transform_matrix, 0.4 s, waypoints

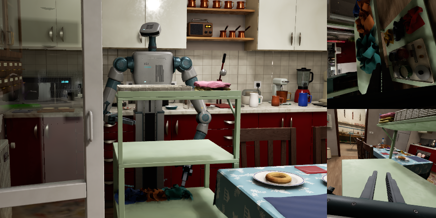R 533 -208 943, 49 85 -18, 87 -50 0, 26. L 427 149 478, 80 -37 -47, -51 0 -86, 4. Base. Camera 2793 -467 1301, -97 20 -12, 20 98 1
right matrix: 0.085 0.868 0.489 0.533 0.154 -0.496 0.854 -0.208 0.984 0.003 -0.176 0.943; gripper: 0.026
left matrix: -0.322 -0.505 0.801 0.427 -0.927 -0.002 -0.374 0.149 0.190 -0.863 -0.468 0.478; gripper: 0.004
base: 0.000 0.000 0.000

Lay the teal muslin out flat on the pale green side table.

right matrix: 0.085 0.868 0.489 0.534 0.155 -0.496 0.854 -0.208 0.984 0.003 -0.177 0.944
left matrix: -0.322 -0.505 0.801 0.427 -0.927 -0.002 -0.374 0.150 0.190 -0.863 -0.468 0.479; gripper: 0.001
